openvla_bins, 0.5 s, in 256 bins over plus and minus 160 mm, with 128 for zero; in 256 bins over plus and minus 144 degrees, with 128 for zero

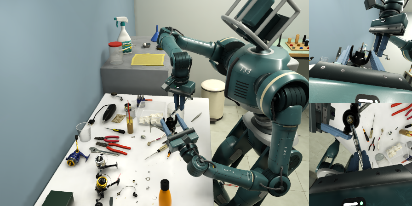R 103 14 1165, 3 82 58, -86 -27 43, 11. L 62 66 1107, -43 -76 49, 90 -31 32, 56. Base. Camera 1609, -2 -87 -49

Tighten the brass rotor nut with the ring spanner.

131 125 124 129 131 129 0 128 128 128 128 128 128 108 128 128 128
